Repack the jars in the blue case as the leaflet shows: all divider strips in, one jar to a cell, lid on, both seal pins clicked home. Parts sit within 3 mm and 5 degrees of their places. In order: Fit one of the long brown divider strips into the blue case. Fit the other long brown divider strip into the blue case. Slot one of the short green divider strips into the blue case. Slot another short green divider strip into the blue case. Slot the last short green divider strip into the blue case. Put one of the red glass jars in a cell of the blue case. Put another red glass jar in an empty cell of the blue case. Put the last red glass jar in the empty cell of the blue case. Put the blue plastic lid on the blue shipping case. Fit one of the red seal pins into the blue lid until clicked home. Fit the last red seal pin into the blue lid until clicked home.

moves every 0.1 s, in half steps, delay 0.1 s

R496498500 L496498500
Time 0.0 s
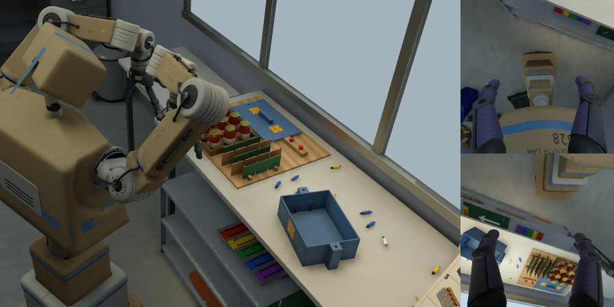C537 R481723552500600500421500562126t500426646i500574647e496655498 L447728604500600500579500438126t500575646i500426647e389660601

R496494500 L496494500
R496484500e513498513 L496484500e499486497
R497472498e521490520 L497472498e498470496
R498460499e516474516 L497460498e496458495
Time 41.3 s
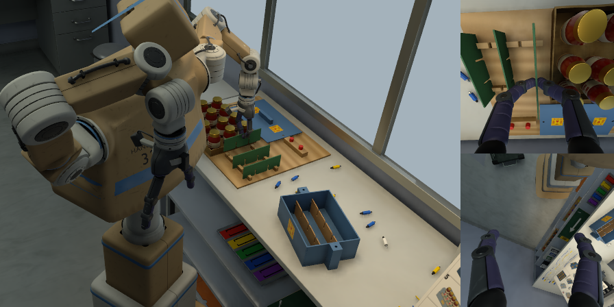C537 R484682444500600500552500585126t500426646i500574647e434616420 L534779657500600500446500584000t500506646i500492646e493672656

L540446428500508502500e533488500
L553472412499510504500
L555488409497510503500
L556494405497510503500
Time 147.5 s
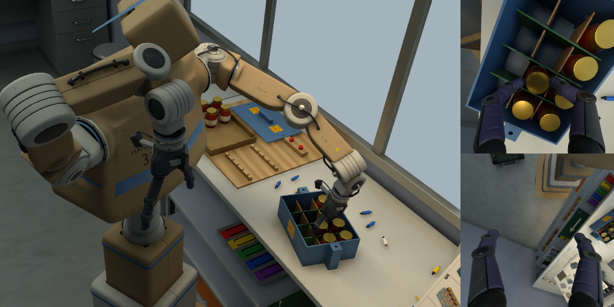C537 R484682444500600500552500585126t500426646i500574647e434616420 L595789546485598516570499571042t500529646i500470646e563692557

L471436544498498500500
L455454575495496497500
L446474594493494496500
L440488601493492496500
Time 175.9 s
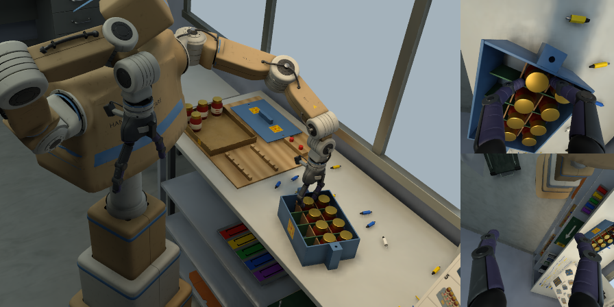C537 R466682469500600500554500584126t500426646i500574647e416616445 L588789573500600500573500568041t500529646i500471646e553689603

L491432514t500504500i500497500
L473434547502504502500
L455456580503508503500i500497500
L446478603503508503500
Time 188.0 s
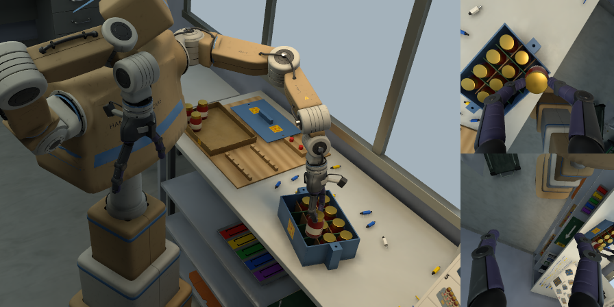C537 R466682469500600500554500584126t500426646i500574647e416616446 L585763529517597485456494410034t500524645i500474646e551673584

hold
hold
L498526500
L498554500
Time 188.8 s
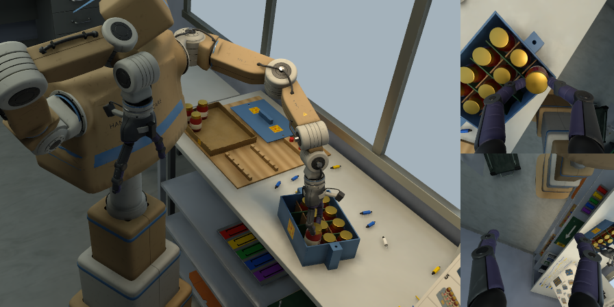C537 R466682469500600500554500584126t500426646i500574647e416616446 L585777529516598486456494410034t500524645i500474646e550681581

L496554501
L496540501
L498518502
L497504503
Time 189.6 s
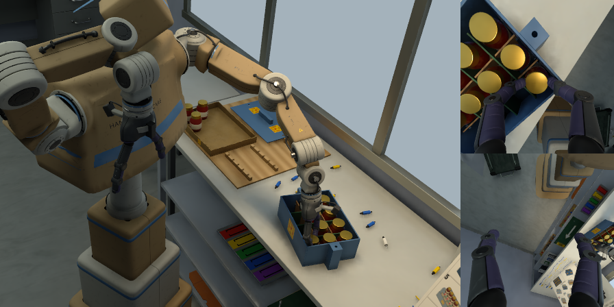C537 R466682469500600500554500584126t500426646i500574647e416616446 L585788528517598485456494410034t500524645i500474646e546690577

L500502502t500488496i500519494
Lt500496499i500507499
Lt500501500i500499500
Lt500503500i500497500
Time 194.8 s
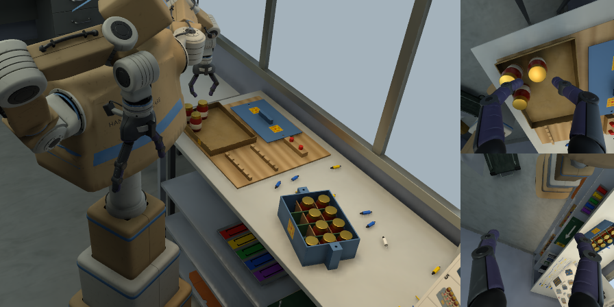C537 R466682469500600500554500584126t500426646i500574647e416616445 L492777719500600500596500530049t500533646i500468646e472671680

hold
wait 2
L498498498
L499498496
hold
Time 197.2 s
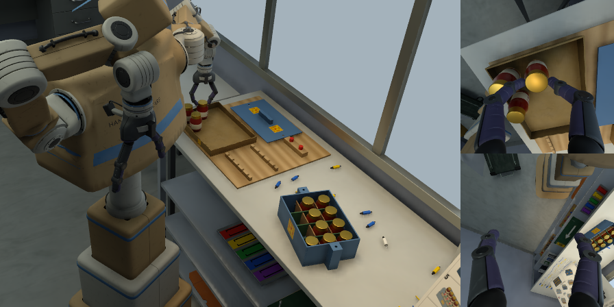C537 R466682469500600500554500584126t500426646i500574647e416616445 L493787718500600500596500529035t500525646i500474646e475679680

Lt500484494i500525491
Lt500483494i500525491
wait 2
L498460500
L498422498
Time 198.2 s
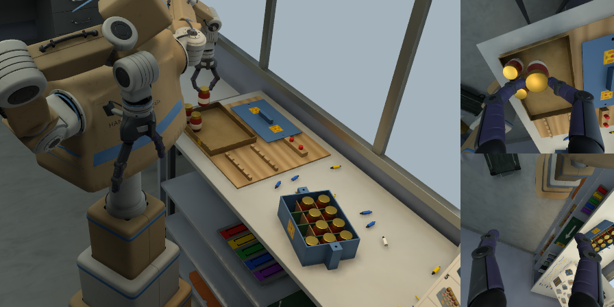C537 R465682469500600500554500584126t500426646i500574647e416616446 L495765713500600501595500532034t500525646i500475646e468661678

L549474400498480500500e481486494
L551490395498480500500e492498498
L551496395498480500500e503506503
L551498395498480500500
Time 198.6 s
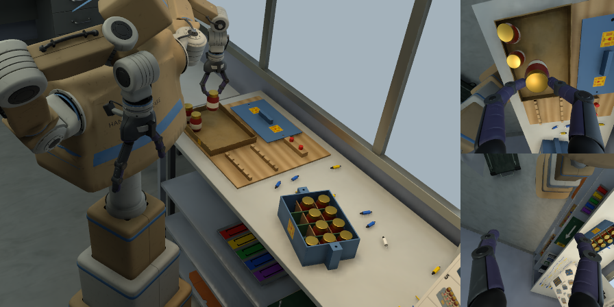C537 R466682469500600500554500584126t500426646i500574647e416616446 L505763695500600501590500544034t500525646i500475646e465659677

L548496396498482500500
L549496394498482500500
L551498395498480500500
L550498397498480500500
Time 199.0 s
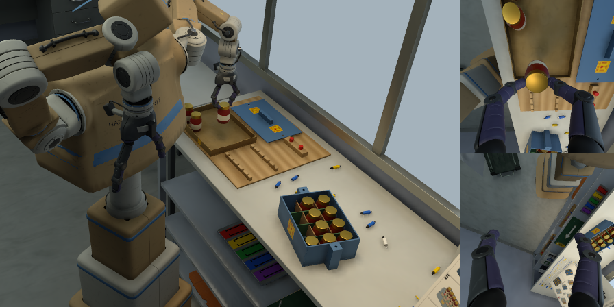C537 R466682469500600500554500584126t500426646i500574647e416616446 L515763673500600501583500556034t500525646i500475646e471661679

L551496395498480500500e581526506
L549496394498480500500
L549496394498480500500
L548498396498480500500
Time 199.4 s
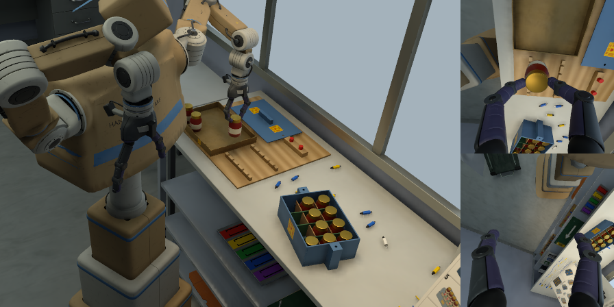C537 R466682469500600500554500584126t500426646i500574647e416616446 L527763652500600501574500567034t500525646i500475646e488666680

L548498396498480500500
L548496398500480500500
L548496396500480500500
L549496394498480500500
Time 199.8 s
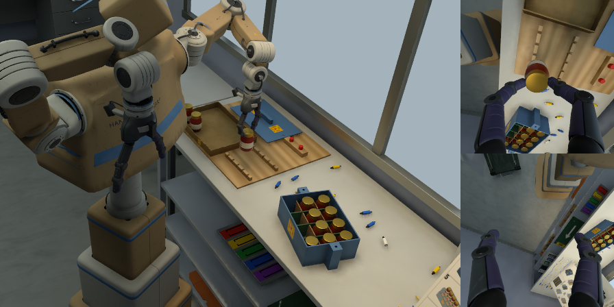C537 R466682469500600500554500584126t500426646i500574647e416616446 L538763630500600500564500576034t500525646i500475646e512671674

L549496394498482500500
L549496394498482500500
L546496396500480500500e584514410
L546496398500480500500e578498399
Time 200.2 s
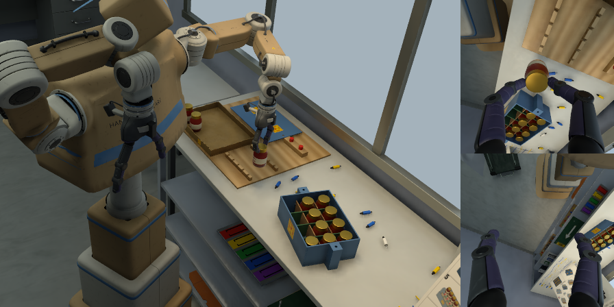C537 R466682469500600500554500584126t500426646i500574647e416616446 L548763608500600500553501585034t500525646i500475646e534678658

L548494396500482498500e569480397
Re503500503 L548496398498482498500e557474394
Re504500501 L548494398498480498500e548468390
L550494398500480500500e534474385
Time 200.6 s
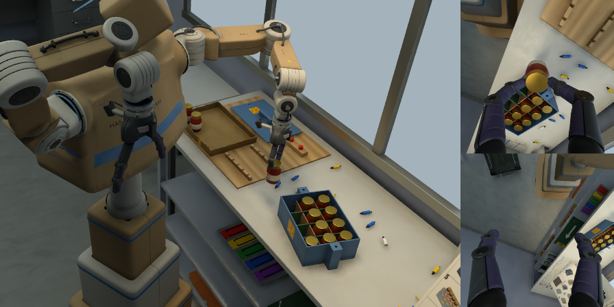C537 R466682469500600500554500584126t500426646i500574647e416616446 L560763584500600500539500592034t500525646i500475646e551673632

L550494397500482500500e528474385
L549496394498482498500e516484383
L549494394499482496500e506498382
L548496398498480498500e496508382
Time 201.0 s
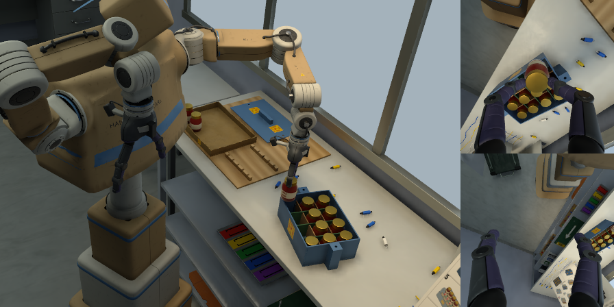C537 R466682469500600500554500584126t500426646i500574647e416616446 L572763563500600500527500596034t500525646i500475646e555670608

L545496402498482500500
L540496413498484498500
L527498434498488498500
L517496461498492498500
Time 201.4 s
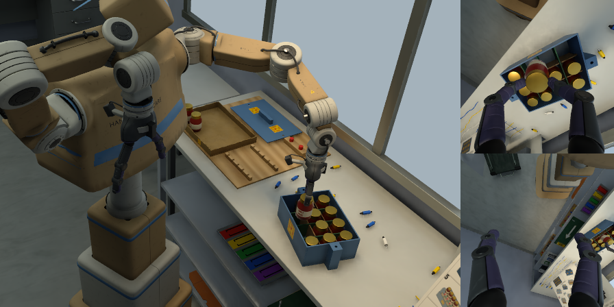C537 R466682469500600500554500584126t500426646i500574647e416615445 L581763544500600500515500599034t500525646i500475646e551672585

L505498485
L500498498
hold
hold
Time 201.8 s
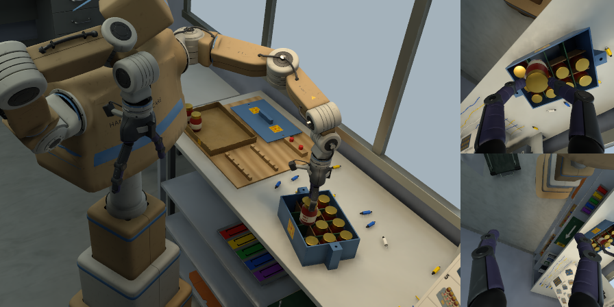C537 R466682469500600500554500584126t500426646i500574647e416615445 L582763542500600499514501599034t500525646i500475646e550673582

hold
hold
L495496505
L494496507
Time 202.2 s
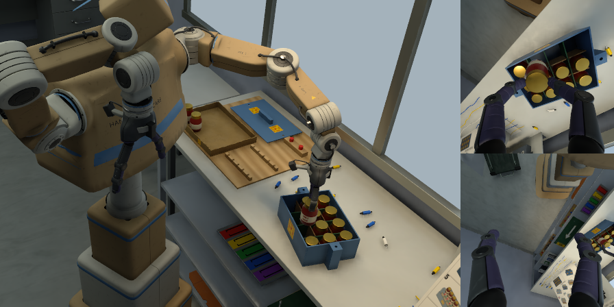C537 R466682469500600500554500584126t500426646i500574647e416615445 L582763542500600499514501599034t500525646i500475646e550673582

L494496507502500500500
hold
hold
L496526501
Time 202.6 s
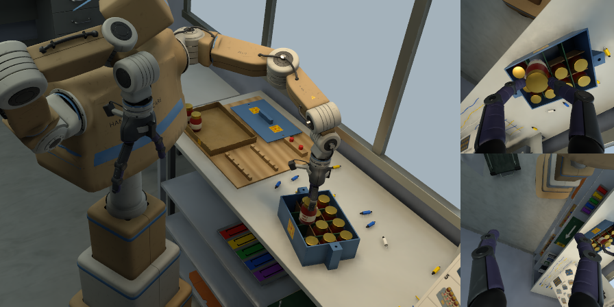C537 R466682469500600500554500584126t500426646i500574647e416615445 L582763542500600500514500599034t500525646i500475646e550673582

L494554499
L494566501
L496558501
L496560501
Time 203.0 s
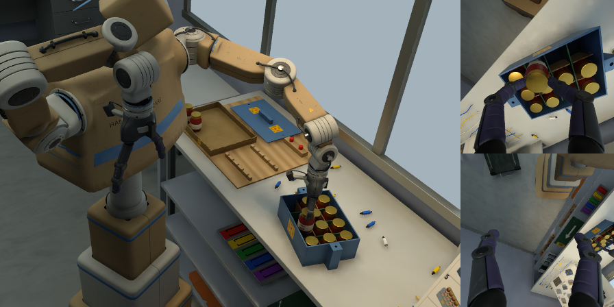C537 R466682469500600500554500584126t500426646i500574647e416615445 L581774542499600500514500599034t500525646i500475646e549680579

L496564501
L498554502498500498500
L498540502
L498518502
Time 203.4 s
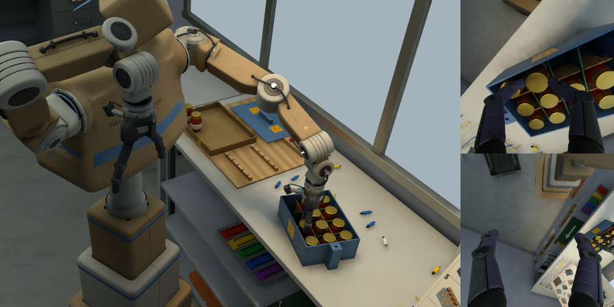C537 R466682469500600500554500584126t500426646i500574647e416615445 L581788542500600500513500599034t500525646i500475646e543691573

hold
L495496503
hold
L495496505
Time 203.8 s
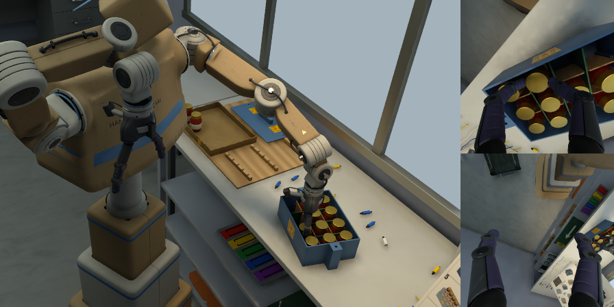C537 R466682469500600500554500584126t500426646i500574647e416615445 L581789542500600500513500599034t500525646i500475646e543692572

L495498505
L494502507t500488496i500519494
Lt500496499i500507499
Lt500501500i500499500
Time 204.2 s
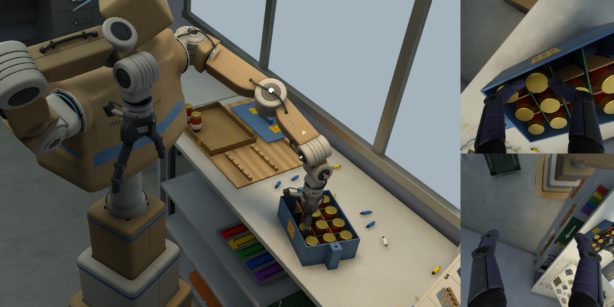C537 R465682469500600500554500584126t500426646i500574647e416615445 L581789542500600500513500599035t500525646i500474646e543692573

Lt500503500i500497500
Lt500503500i500497500
hold
L495492505
L492462506
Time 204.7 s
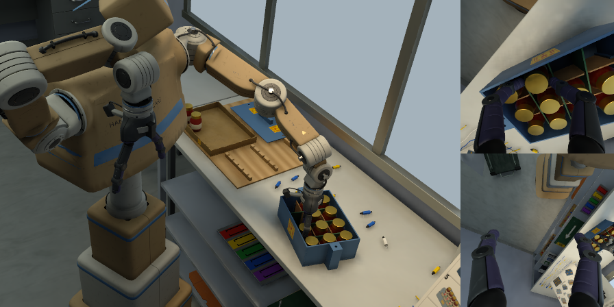C537 R466682469500600500554500584126t500426646i500574647e416615445 L581790542500600500513500599041t500528646i500471646e543693573

L490434516500498500500t500504500i500497500
L474436550500494502500
L459456583500492502500
L450474603500490500500
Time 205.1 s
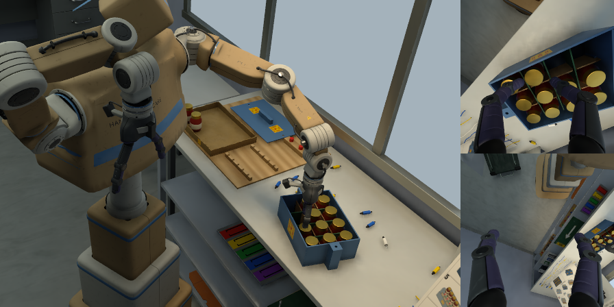C537 R466682468500600500554500584126t500426646i500574647e416615445 L579780546501600500512500599045t500531646i500469646e550685585

L447490607500488502500
L445498606500488502500
L445500606502488502500t500501500e492496607
L445498606502488502500e485494603
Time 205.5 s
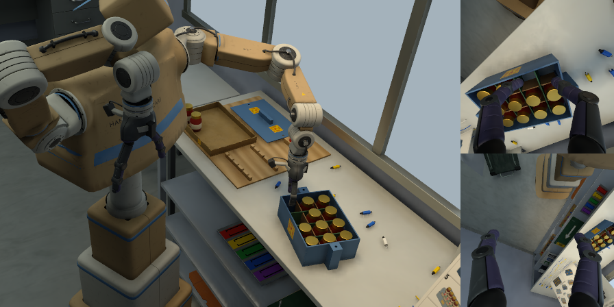C537 R466682469500600500554500584126t500426646i500574647e416615445 L568777570501600499503501600048t500532646i500468646e553682618

L447498605502488502500e477494601
L446498603502488502500e470496598
L446498603500488502500e462492596
L444498600500488502500e452498594
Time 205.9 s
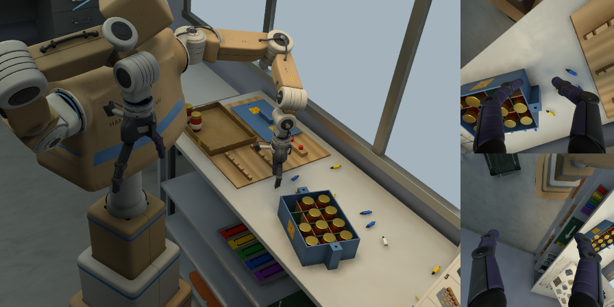C537 R466682469500600500554500584126t500426646i500574647e416615445 L557777591501600500494500600048t500533646i500468646e547681640

L444498602500488502500e444492592
L444498600502490500500e440488585
L441498599502490500500
L439496597500490500500
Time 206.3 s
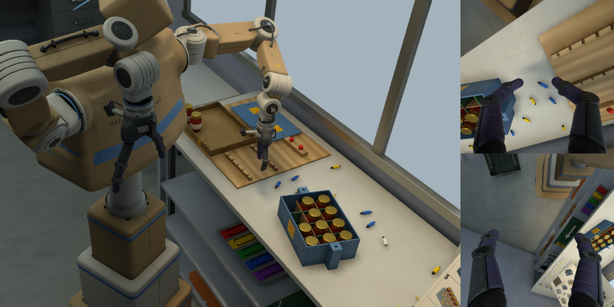C537 R466682469500600500554500584126t500426646i500574647e416615445 L547778610501600500487500599048t500533646i500468646e537679655

L439496597500488502500
L437498596500488502500
L437498596500488500500
L436498594500488500500
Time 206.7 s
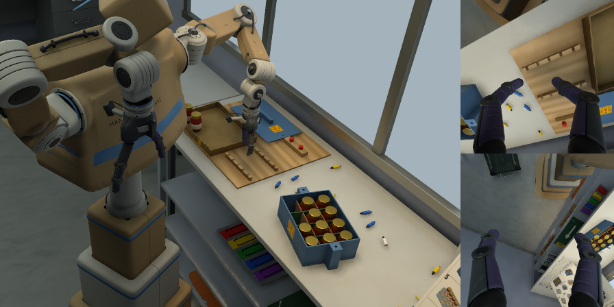C537 R466682469500600500554500584126t500426646i500574647e416615445 L533778633500600499478501598048t500533646i500468646e513672673

L433496596502488500500e399464537
L434496594500488500500e393468529
L434498594500488500500
L432498593500488500500
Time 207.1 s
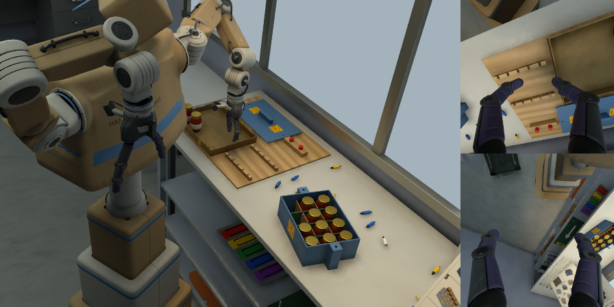C537 R466682469500600500554500584126t500426646i500574647e416615445 L519777653500600499470501595048t500533646i500468646e492665680

L430498593500488500500
L432496591500488498500e423476497
L430496591500488500500e428482494
L428498590500488500500
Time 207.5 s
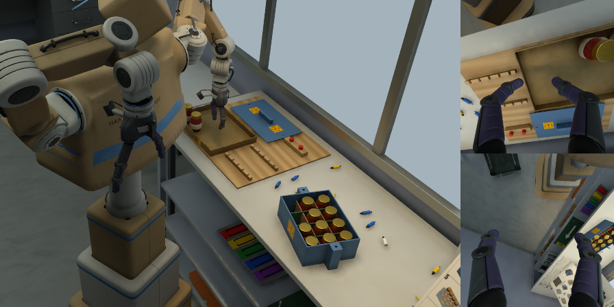C537 R466682469500600500554500584126t500426646i500574647e416615445 L506777672500600500461501592048t500533646i500468646e475660679

L428498592502488500500
L431498589502488500500
L429498588500488500500
L431498589500488500500
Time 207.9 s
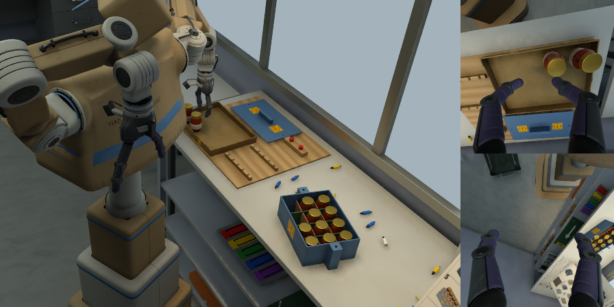C537 R466682469500600500554500584126t500426646i500574647e416615445 L493778689500600500454500589048t500533646i500468646e468658678

L431496587502488500500
L445496570502490500500
L461496546502494500500
L481498522
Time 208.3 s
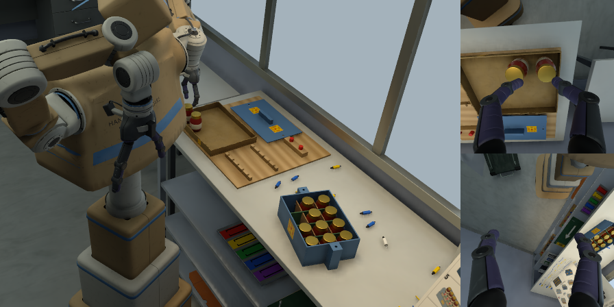C537 R465682469500600500554500584126t500426646i500574647e416615445 L478778708500600499447501585048t500533646i500468646e464662678

L492498506
hold
hold
hold
hold
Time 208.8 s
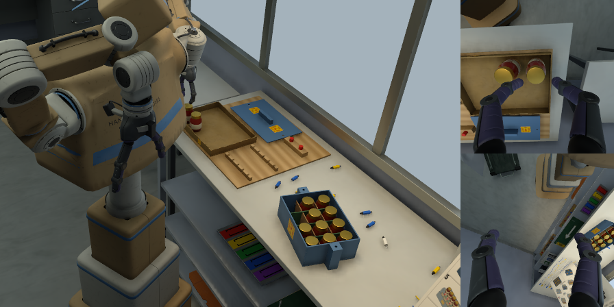C537 R465682469500600500554500584126t500426646i500574647e416615445 L477778710500600500447500585048t500533646i500468646e464662678

L501496496
L501496494
L501496494
hold
hold
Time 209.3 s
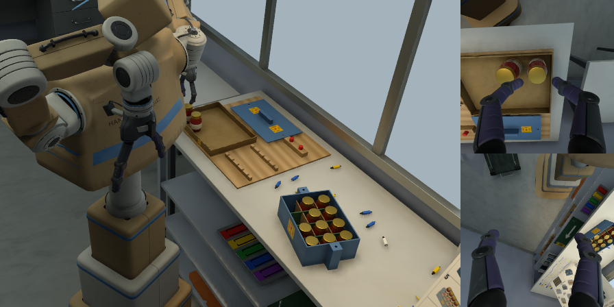C537 R465682469500600500554500584126t500426646i500574647e416615445 L477778709500600500447500585048t500533646i500468646e464662678

L498500500
L502518502
L503536503
L504542501
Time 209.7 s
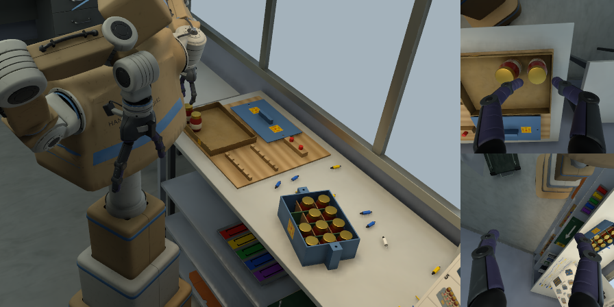C537 R465682469500600500554500584126t500426646i500574647e416615445 L477780709500600500447500585048t500533646i500468646e465665678

L500536500e491542502
L498520498
hold
hold
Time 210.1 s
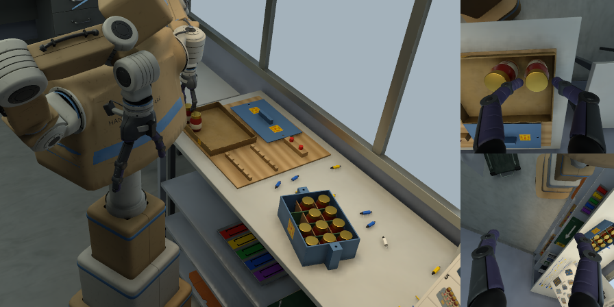C537 R466682469500600500554500584126t500426646i500574647e416615445 L478787710500600500447500585048t500533646i500468646e464671678

Lt500496500i500505500
hold
Lt500496500
L498498500t500496500i500505500
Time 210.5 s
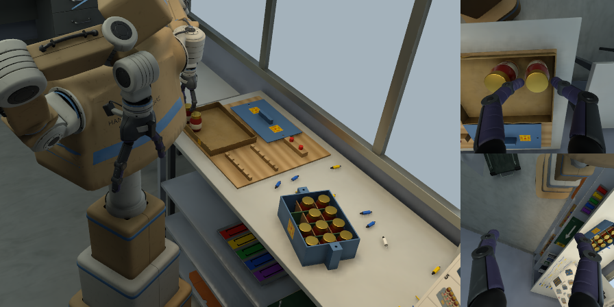C537 R466682469500600500554500584126t500426646i500574647e416615445 L478787709500600500447500585042t500530646i500472646e464671678

Lt500496500i500505500
Lt500496500i500499500
Lt500500501i500501500
Lt500495498i500510497
Lt500489497i500521494
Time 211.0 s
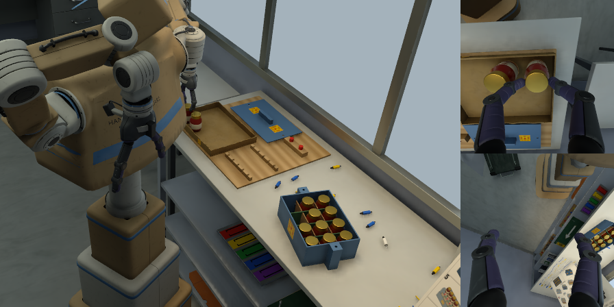C537 R465682469500600500554500584126t500426646i500574647e416615445 L478787710500600500447500585037t500527646i500473647e464671678

Lt500484495i500526491
Lt500484495i500524492
Lt500483495i500524492
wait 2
Re498506508 L498462498i500524491
L500424498
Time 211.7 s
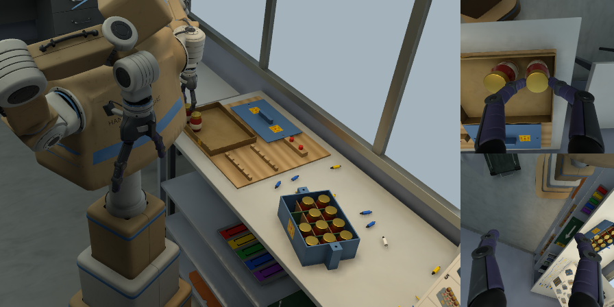C537 R465682469500600500554500584126t500426646i500574647e416616445 L478787709500600500447500585034t500525646i500475646e463669678

L505398489
L514396476
L535416455498498500500e506420481
L556444433498496500500e532430485
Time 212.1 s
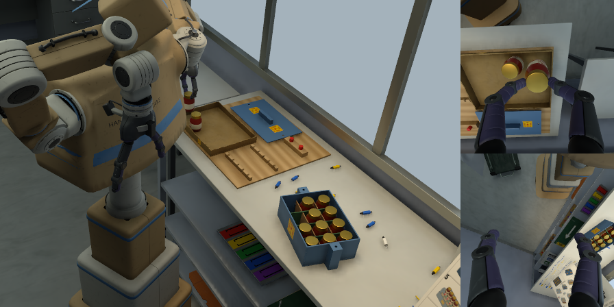C537 R465682469500600500554500584126t500426646i500574647e416616446 L480767707500600501446499584034t500525646i500475646e462651674

L568472417e559442491
L569490411498496500500e575454494
L570496409498496498500e573470496
L570498407498496498500
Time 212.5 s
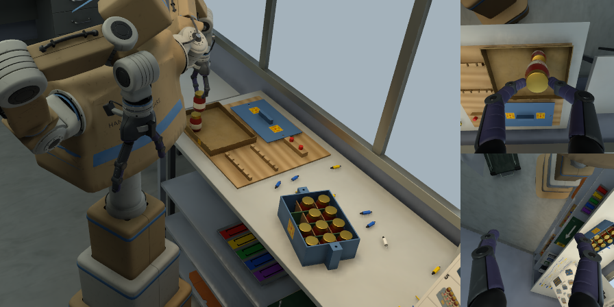C537 R466682469500600500554500584126t500426646i500574647e416616446 L494763690499600500444499583034t500525646i500475646e476641673

L567496411
L567496411498498500500
L567496411498498500500
L567496411498496500500
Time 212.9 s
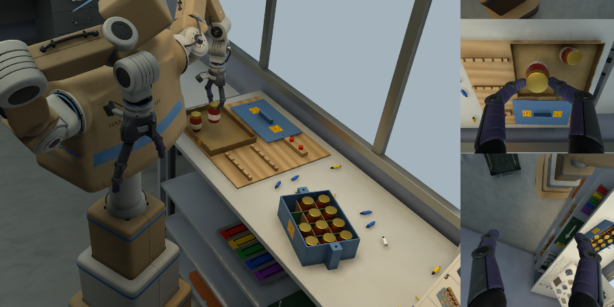C537 R466682469500600500554500584126t500426646i500574647e416616446 L509763672500600500443500582034t500525646i500475646e487642673

L566496408
L564498408500498498500
L562498407500498498500
L560496407500496500500e570554499
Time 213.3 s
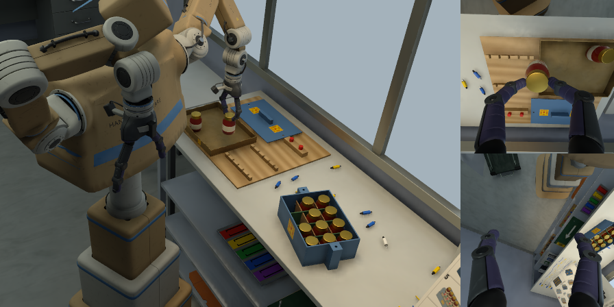C537 R466682469500600500554500584126t500426646i500574647e416616446 L521763655500600500441500581034t500525646i500475646e498646673

L559496405
L559496405
L559498403500496498500
L553496410
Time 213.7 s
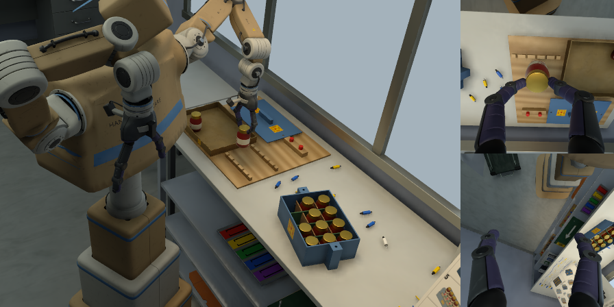C537 R466682469500600500554500584126t500426646i500574647e416616446 L536763633499600500440500580034t500525646i500475646e518664670

L539496429
L523496452500498500500
L516496467
L515496469
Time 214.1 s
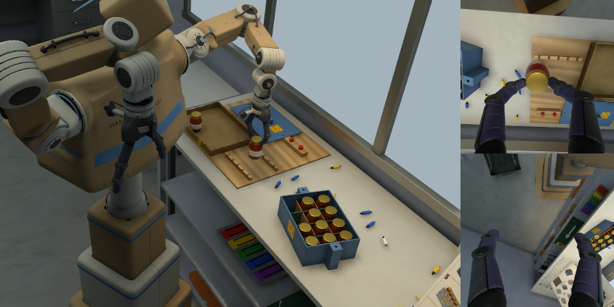C537 R466682469500600500554500584126t500426646i500574647e416616446 L544763619500600500438500578034t500525646i500475646e527676665

L516498467e528526478
L519498461500498498500e533512471
L530496439e553504448
L544496416500498498500e566504425
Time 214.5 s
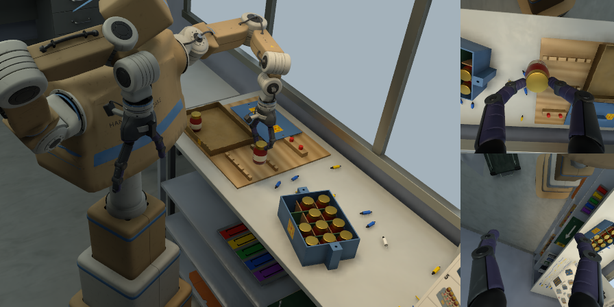C537 R466682469500600500554500584126t500426646i500574647e416616445 L549763612500600500437500578034t500525646i500475646e535680657

L553494403500496498500e570496407
L551494401500496500500e563486402
L549494400e554478399
L547494400498498498500e546470396
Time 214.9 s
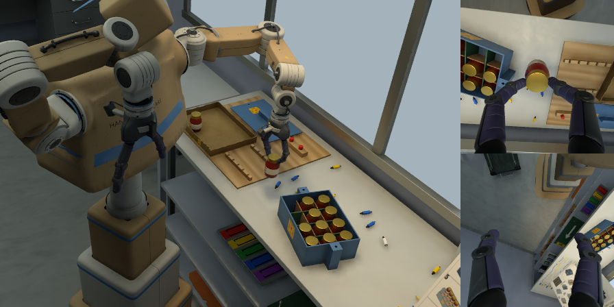C537 R466682469500600500554500584126t500426646i500574647e416616446 L560763592499600500435499576034t500525646i500475646e549678637

L548494398498496498500e537464390
Re505500497 L547496402e526468387
L547496400500498498500e518480383
L544496403500498498500e509494387
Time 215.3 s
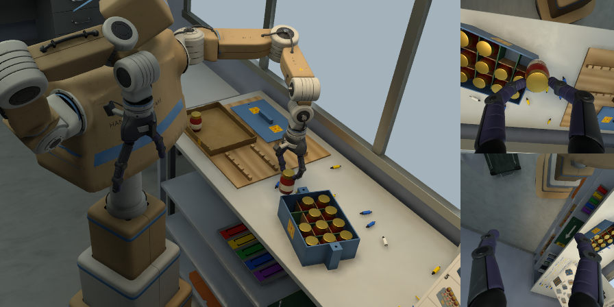C537 R466682469500600500554500584126t500426646i500574647e416616445 L571763572500600500434499575034t500525646i500475646e555671614

L534494422498496498500
L523494446
L511496472
hold
